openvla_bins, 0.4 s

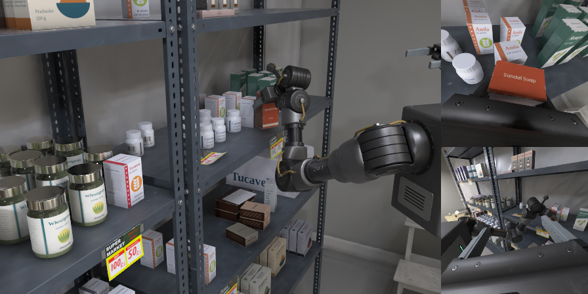R 602 -264 1297, -98 14 -13, -18 -46 87, 110. L 158 -151 1554, -39 33 86, 87 -17 46, 68. Camera 838, -1 -95 -32

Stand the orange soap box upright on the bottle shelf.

128 128 128 128 128 128 255 128 136 130 128 128 128 134
